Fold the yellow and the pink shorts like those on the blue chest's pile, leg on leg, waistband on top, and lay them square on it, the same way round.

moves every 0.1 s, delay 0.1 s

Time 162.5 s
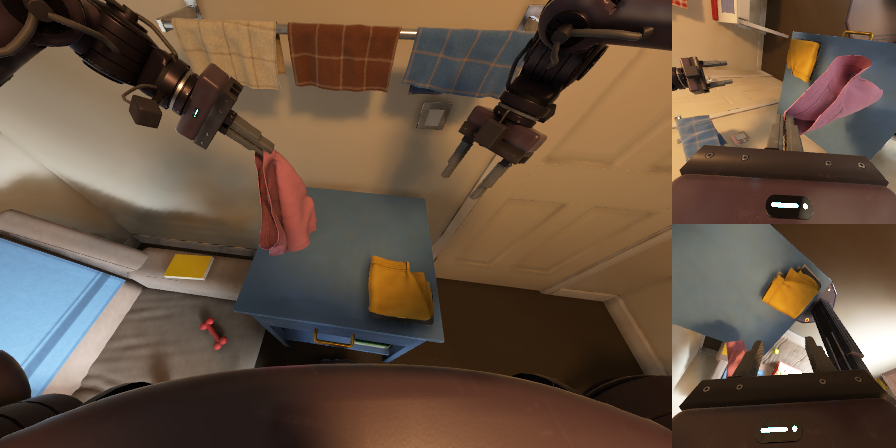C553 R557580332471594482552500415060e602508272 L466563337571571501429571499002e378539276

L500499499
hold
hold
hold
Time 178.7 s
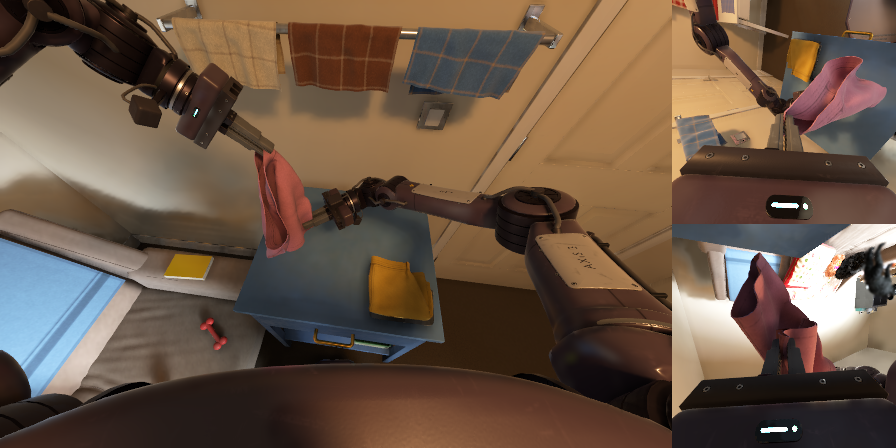C553 R473626344409517461539500408009e575573305 L466563337571571501429571499002e378539276

hold
hold
hold
hold
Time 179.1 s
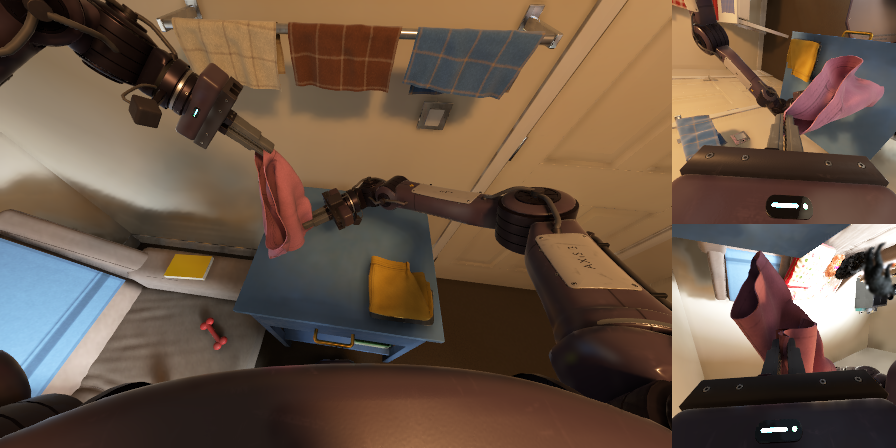C553 R473626344409517461539500408009e575573305 L466563337571571501429571499002e378539276

hold
hold
hold
hold
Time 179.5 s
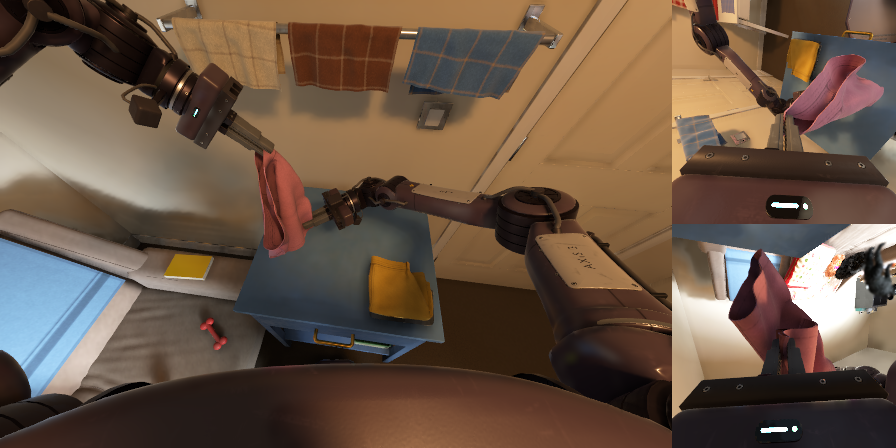C553 R473626344409517461539500408009e575573305 L466563337571571501429571499002e378539276

hold
hold
hold
hold
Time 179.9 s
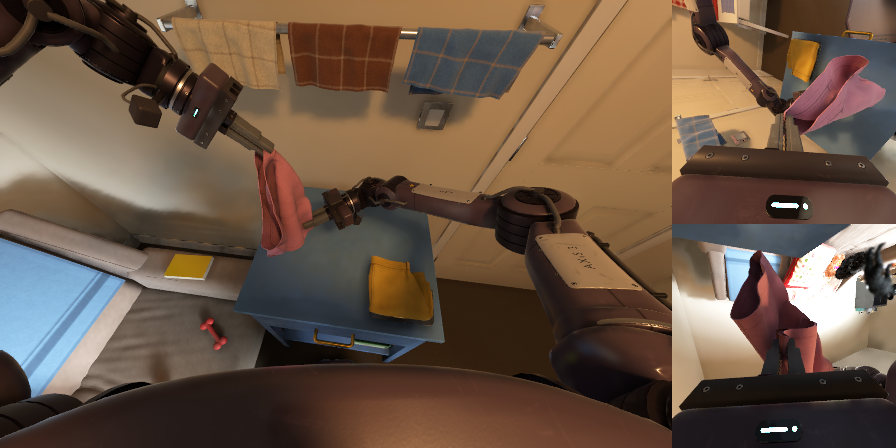C553 R473626344409517461539500408009e575573305 L466563337571571501429571499002e378539276

hold
hold
hold
hold
hold
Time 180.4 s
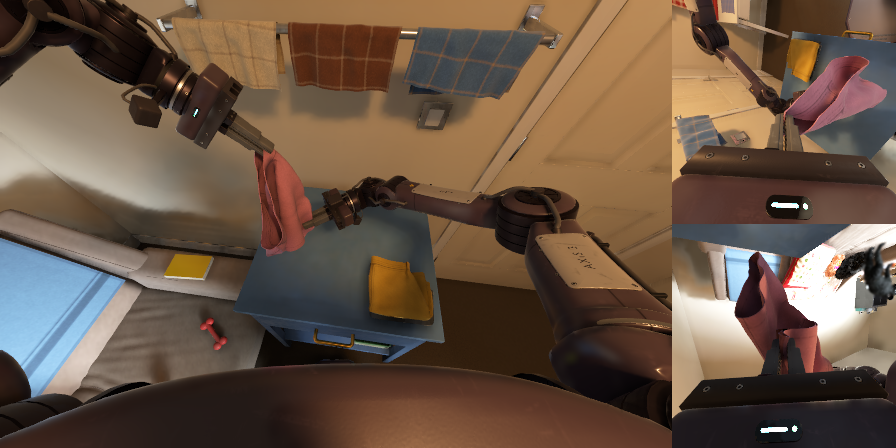C553 R473626344409517461539500408009e575573305 L466563337571571501429571499002e378539276

hold
hold
hold
hold
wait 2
